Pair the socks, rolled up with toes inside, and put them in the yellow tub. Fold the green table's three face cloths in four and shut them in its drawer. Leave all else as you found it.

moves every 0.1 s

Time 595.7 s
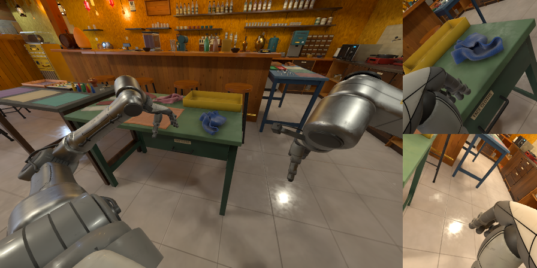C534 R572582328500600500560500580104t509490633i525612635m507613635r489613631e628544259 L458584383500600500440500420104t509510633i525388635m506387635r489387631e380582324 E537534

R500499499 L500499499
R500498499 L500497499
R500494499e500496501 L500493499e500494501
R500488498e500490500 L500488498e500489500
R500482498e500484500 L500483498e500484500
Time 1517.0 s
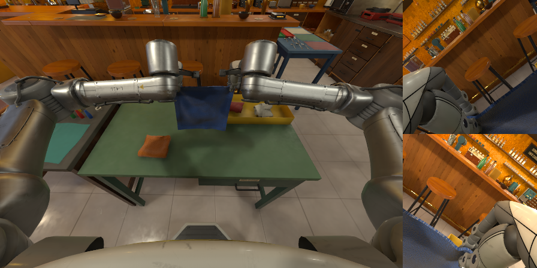C551 R531579382500597526499474597000t517541635i525556636m507556636r489551632e615557317 L475579382492596526500526403000t517460636i525445636m506446636r489449632e393555324 E500550

Rt502521492 Lt503476491
Rt502521492 Lt503476491
Rt502521492 Lt503476491
Rt502521492 Lt503476491
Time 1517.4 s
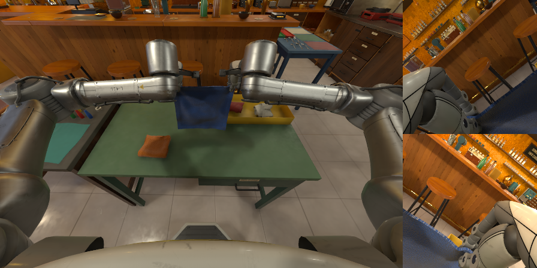C551 R531579382500597526499474597000t517541635i525556636m507556636r489551632e615557317 L475579382492596526500526403000t517460636i525445636m506446636r489449632e393555324 E500550

Rt502521492 Lt503476491
Rt502521492 L499499499t503476491
R500502500t502521492 L499502500501500500500t503476491
R500507501501501500500t502521492 L499506501502500499500t503476491
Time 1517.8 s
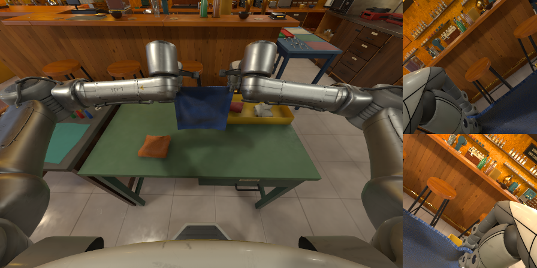C551 R531580382500596526499474596000t517541635i525556636m507556636r489551632e615557317 L475580382492596527500527404000t517460636i525445636m506446636r489449632e393555324 E500550

R501512501502501500500t502521492 L499512501502501498500t503476491
R501515501t502521492 L498515502502501497500t503476491
R501517500503500499500t502521492 L498517501503501496500t503476491
R501518499504500499500t502521492 L498518499504502495500t503476491e492516492
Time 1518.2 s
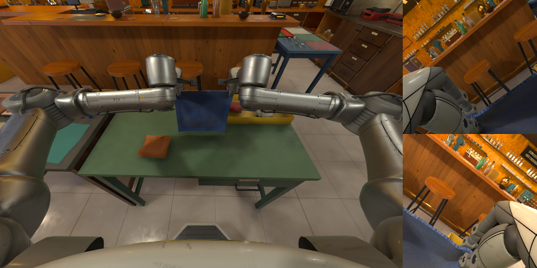C551 R532586383501595530500470595000t517541635i525556636m507556636r489551632e615561316 L474586383497595530500530405000t517459636i525445636m506446636r489449632e391561321 E500550

R501517493504500500500t502521492 L498517493504501496500t503476491
R501514488503501500500t502521492 L499514488503501498500t503476491
R501512481503501500500t502521492 L500512481503500500500t503476491
R500511477504500500500t502521492e506511493 L500511477504500500500t503476491
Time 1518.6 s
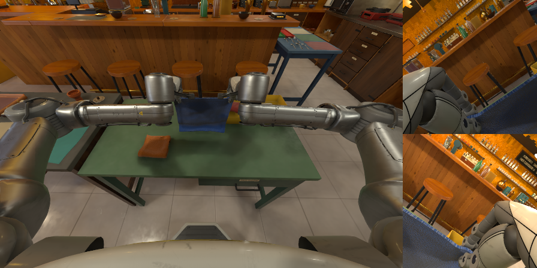C551 R532593378500594534501466594000t517541635i525556636m507556636r489551632e617568314 L474592378500594535500535406000t517459636i525445636m506446636r489449632e388567318 E500550

R500511475504500500500t502521492 L500511475504500500500t503476491
R500510476503500500500t502521492 L499511476503500500500t503476491
R500512477503500500500t502521493 L499512478503500500500t503476492
R500513479503500500500t502521493 L500513479503500500500t503476492e498511495
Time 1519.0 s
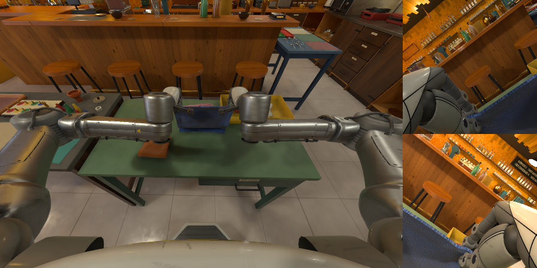C551 R532597369500592539501461592000t517541635i525556636m507556636r489551632e619573311 L474597369500592540500540408000t517459636i525445636m506446636r489449632e387573316 E500550

R500514480503500500500t502521492 L500514479503500501500t503476492
R500513480503500500500t502521492 L500513480503500501500t503477491
R500513480503500500500t502521492 L500514480503500500500t503477491
R500513480503500499500t502521492e501513494 L499513480503500500500t503477492
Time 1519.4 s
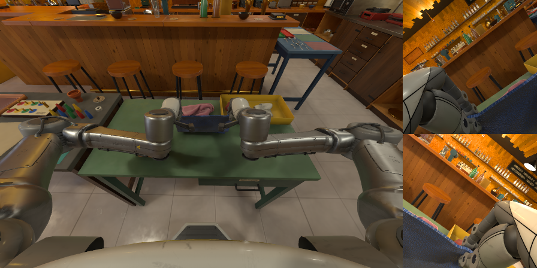C551 R532603361500590544501456590000t517541635i526556636m507556636r489551632e619580308 L474603361500590544500544410000t517459636i525445636m506445636r489449632e386579314 E500550

R500513480503500499500t502521492e500512494 L499513480503500500500t503476492
R500513480503500500500t502521492e501513493 L500513480503500500500t503476492
R499513480502500500500t502521492e500515493 L500513480503500500500t503477492
R500513480502500500500t502521492e499515493 L500513480t503477492
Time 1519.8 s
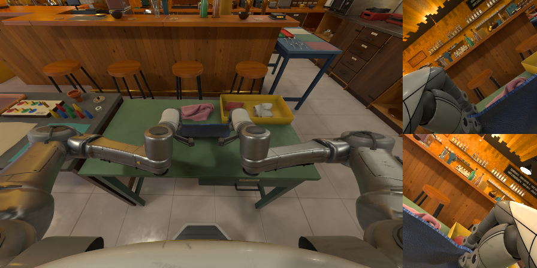C551 R532609353500588547500453588000t517541635i526556636m507556636r489551632e619585305 L474609353500588548500548412000t517459636i525445636m507445636r489449632e387586311 E500550

R500513480503500500500t502521492e499515492 L499513480502500501500t503477492
R500513479503500500500t502521492e499515491 L500513480503500500500t503477492
R500512479502500500500t502521492 L500513480503500500500t503477492
R500512480502500500500t502521492 L500513480502500500500t503477492e502513493
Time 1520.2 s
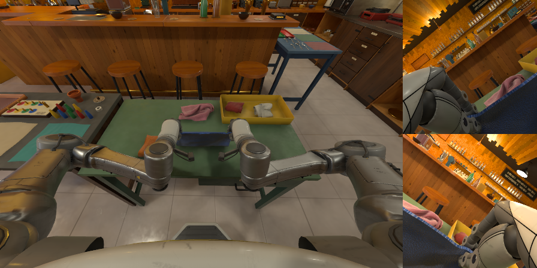C551 R532614345500586551500449586000t517541635i526556636m507556636r489551632e619592302 L474614346500586551500551414000t517459636i525445636m507445636r489449632e387592308 E500550

R500513480503500500500t502521492 L499513480502500500500t503477492
R500513480503500500500t502521492 L500513480503500500500t503477492e502520488
R500513480503500499500t502521492e498520486 L500513479503500500500t503477492e503528482
R500512480502500499500t502521492e497526480 L499512479503500501500t503477491e502531478
